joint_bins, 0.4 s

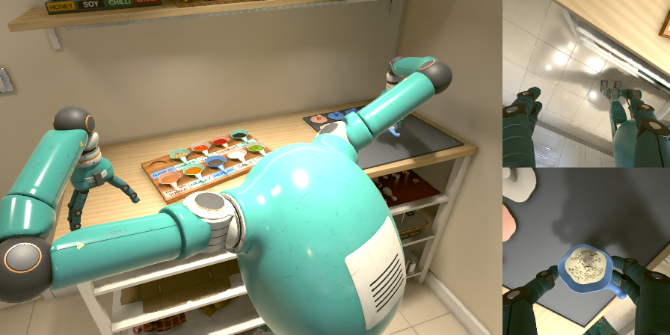R joints 87 147 -94 89 -58 75 -57, 153 -710 949, 1 -1 -100, -97 -24 0, 71, tips 0 -47 145, 12 42 147, -12 40 147. L joints 120 115 -62 127 -58 105 -45, 323 359 1056, 1 0 -100, 0 -100 0, 126, tips 0 75 145, 12 -74 147, -12 -74 147. Torso joints 392. Base. Camera -373 512 1578, 62 -56 -56, -69 -72 -4

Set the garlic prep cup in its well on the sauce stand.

107 124 172 189 125 117 196 113 128 128 128 128 128 128 128 128 128 128 128 128 128 128 128 128 255 128 128 128 128 128 128 128 128 128 128 128 128 128
